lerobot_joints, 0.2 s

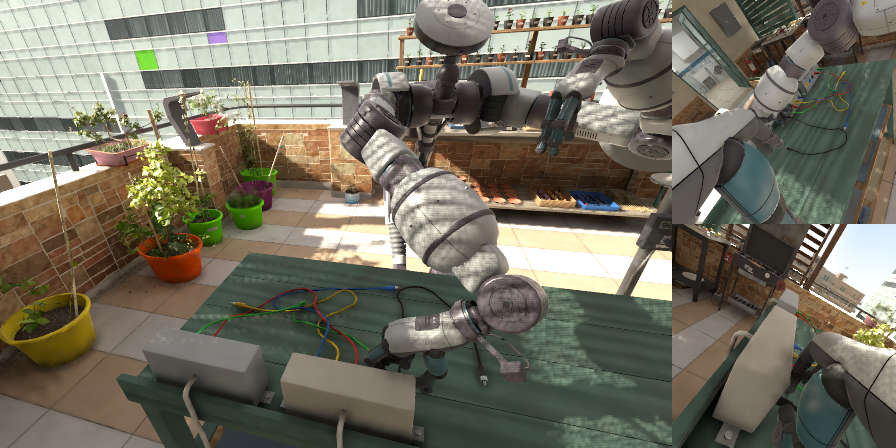R joints 118 19 -128 50 -94 99 -36, 887 -355 49, 1 -19 -98, -40 -90 17, 7, tips 23 39 132, 26 79 135, 9 55 82. L joints 101 42 -44 121 87 -92 18, 588 73 392, 0 1 -100, -58 82 1, 119, tips 22 14 152, 30 -130 154, 6 -130 154. Torso joints 466. Base. Camera 1233 -474 568, -88 6 -47, 9 100 -4
{"right_j1.pos": 118.3, "right_j2.pos": 18.5, "right_j3.pos": -128.5, "right_j4.pos": 50.3, "right_j5.pos": -94.2, "right_j6.pos": 99.2, "right_j7.pos": -35.6, "right_grip.pos": 6, "right_thumb_x.pos": 22.9, "right_thumb_y.pos": 39.1, "right_thumb_z.pos": 132.5, "right_index_x.pos": 26.5, "right_index_y.pos": 78.5, "right_index_z.pos": 135.2, "right_middle_x.pos": 9.0, "right_middle_y.pos": 54.9, "right_middle_z.pos": 81.8, "left_j1.pos": 100.9, "left_j2.pos": 42.1, "left_j3.pos": -44.1, "left_j4.pos": 120.7, "left_j5.pos": 87.2, "left_j6.pos": -92.3, "left_j7.pos": 18.3, "left_grip.pos": 100, "left_thumb_x.pos": 21.5, "left_thumb_y.pos": 13.6, "left_thumb_z.pos": 151.9, "left_index_x.pos": 29.9, "left_index_y.pos": -129.6, "left_index_z.pos": 153.6, "left_middle_x.pos": 5.8, "left_middle_y.pos": -130.1, "left_middle_z.pos": 154.5, "t1.pos": 466.0, "forward.pos": 0.0, "left.pos": 0.0, "turn_left.pos": 0.0}

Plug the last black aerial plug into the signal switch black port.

{"right_j1.pos": 120.1, "right_j2.pos": 19.5, "right_j3.pos": -128.2, "right_j4.pos": 52.9, "right_j5.pos": -94.0, "right_j6.pos": 100.4, "right_j7.pos": -35.0, "right_grip.pos": 8, "right_thumb_x.pos": 23.8, "right_thumb_y.pos": 37.3, "right_thumb_z.pos": 133.5, "right_index_x.pos": 26.2, "right_index_y.pos": 80.4, "right_index_z.pos": 135.2, "right_middle_x.pos": 8.5, "right_middle_y.pos": 55.1, "right_middle_z.pos": 88.6, "left_j1.pos": 100.9, "left_j2.pos": 42.1, "left_j3.pos": -44.1, "left_j4.pos": 120.7, "left_j5.pos": 87.2, "left_j6.pos": -92.3, "left_j7.pos": 18.4, "left_grip.pos": 100, "left_thumb_x.pos": 21.5, "left_thumb_y.pos": 13.6, "left_thumb_z.pos": 151.9, "left_index_x.pos": 29.9, "left_index_y.pos": -129.6, "left_index_z.pos": 153.6, "left_middle_x.pos": 5.8, "left_middle_y.pos": -130.1, "left_middle_z.pos": 154.5, "t1.pos": 466.1, "forward.pos": 0.2, "left.pos": 0.0, "turn_left.pos": 0.0}
